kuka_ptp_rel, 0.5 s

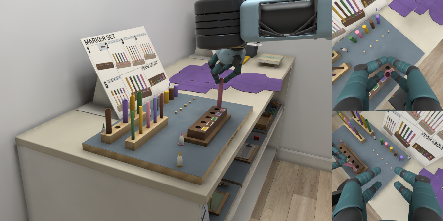R joints 55 70 -47 111 88 -71 80, 518 -253 248, 38 39 -84, 71 -71 0, 27, tips 19 -22 131, 19 22 131, -19 22 131, -19 -22 131. L joints 83 21 -94 112 -124 65 -37, 442 -83 176, 39 -38 -84, -71 -71 0, 0, tips 19 6 131, 19 -7 131, -19 -14 131, -19 14 131. Torso joints 729. Base. Camera 151 905 456, 41 -84 -37, -89 -45 3

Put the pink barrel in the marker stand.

R: PTP_REL {A1 0.00, A2 -0.02, A3 0.00, A4 -0.05, A5 0.01, A6 0.00, A7 -0.04}
L: PTP_REL {A1 -0.42, A2 -1.61, A3 -0.15, A4 -3.02, A5 0.14, A6 -0.91, A7 -1.17}
